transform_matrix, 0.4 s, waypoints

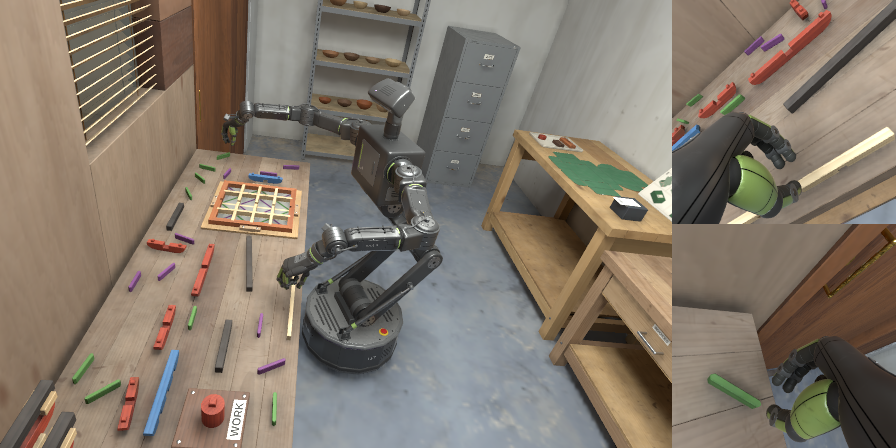R 553 -600 78, 0 0 -100, 48 -88 0, 21, tips 15 29 124, 24 65 125, 7 65 125, -10 40 66, -21 39 60. L 534 457 67, -1 0 -100, -94 34 1, 20, tips 15 -29 124, 24 -65 126, 6 -65 126, -10 -40 66, -22 -39 60. Base. Camera 901 1420 984, -37 -75 -54, -92 35 14
right matrix: 0.877 0.480 -0.003 0.553 0.480 -0.877 0.004 -0.600 -0.001 -0.005 -1.000 0.078; gripper: 0.021; thumb: 0.015 0.029 0.124; index: 0.024 0.065 0.125; middle: 0.007 0.065 0.125; ring: -0.010 0.040 0.066; little: -0.021 0.039 0.060
left matrix: -0.339 -0.941 -0.007 0.534 -0.941 0.339 -0.004 0.457 0.006 0.006 -1.000 0.067; gripper: 0.020; thumb: 0.015 -0.029 0.124; index: 0.024 -0.065 0.126; middle: 0.006 -0.065 0.126; ring: -0.010 -0.040 0.066; little: -0.022 -0.039 0.060
base: 0.000 0.000 0.000

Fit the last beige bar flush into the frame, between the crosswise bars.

right matrix: 0.882 0.472 -0.004 0.586 0.472 -0.882 -0.006 -0.582 -0.006 0.004 -1.000 0.041; thumb: 0.015 0.028 0.125; little: -0.022 0.039 0.060
left matrix: -0.331 -0.944 -0.008 0.532 -0.944 0.331 -0.005 0.456 0.007 0.006 -1.000 0.024; gripper: 0.018; thumb: 0.015 -0.031 0.125; index: 0.024 -0.062 0.126; middle: 0.006 -0.062 0.126; little: -0.021 -0.039 0.059
